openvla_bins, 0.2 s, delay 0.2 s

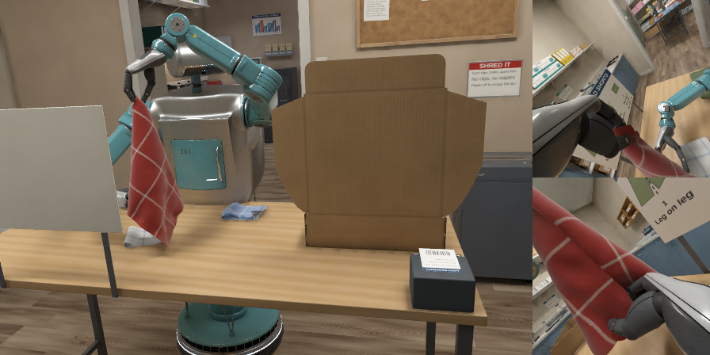R -332 54 1323, 92 -8 37, 38 23 -90, 18, tips 15 31 124, 21 64 125, 4 63 125. L -347 -215 1244, -2 97 24, 89 -9 44, 0, tips 16 -43 122, 21 -57 124, 4 -57 124. Base. Camera 536, -7 -96 -27

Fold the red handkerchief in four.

126 130 127 128 128 128 47 128 128 128 128 128 128 128 128 128 128 128 128 128 128 128 1 128 128 128 128 128 128 128 128 128 128 128 128
